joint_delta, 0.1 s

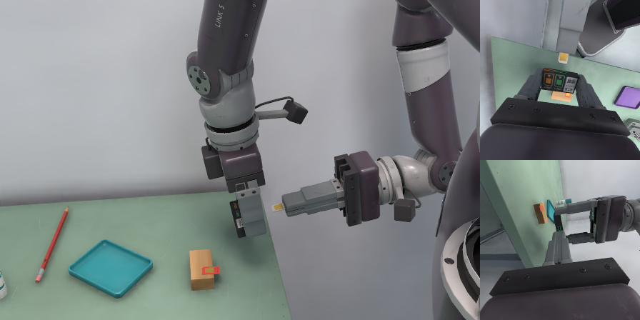R joints 17 59 72 71 -59 -92 70, 377 -84 94, 71 68 -17, 11 12 99, 0. L joints -28 57 16 83 20 29 53, 421 -41 90, -13 -12 -98, -69 73 1, 64. Torso joints 842. Camera 87 482 572, 47 -70 -54, -83 -56 0

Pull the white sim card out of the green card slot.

R500500500500500500501500 L490530482463462516522494
